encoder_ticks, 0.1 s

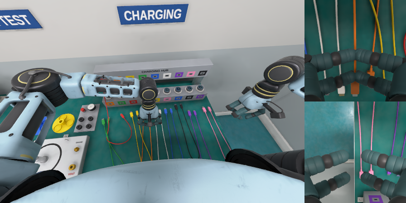R joints 89 106 -88 131 95 -100 -64, 269 -405 919, -20 0 -98, 0 100 0, 14, tips 19 -15 109, 19 15 109, -19 15 109, -19 -15 109. L joints 85 16 -101 106 96 -80 -3, 305 -13 829, -25 1 -97, 4 100 1, 0, tips 19 5 108, 19 -5 109, -19 -6 109, -19 6 109. Torso joints 645. Base. Head -6 57. Camera 122 -9 1331, 53 -5 -84, -10 -100 0
3057,3249,1045,3538,3134,905,1316,14,19,-15,109,19,15,109,-19,15,109,-19,-15,109,3014,2228,897,3259,3140,1138,2017,0,19,5,108,19,-5,109,-19,-6,109,-19,6,109,645,0,0,2048,1984,2701

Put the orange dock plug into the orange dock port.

3057,3249,1045,3538,3134,905,1316,14,19,-15,109,19,15,109,-19,15,109,-19,-15,109,3016,2242,897,3266,3141,1136,2010,0,19,-1,103,19,5,100,-19,5,100,-19,-5,100,645,0,0,2048,1984,2701
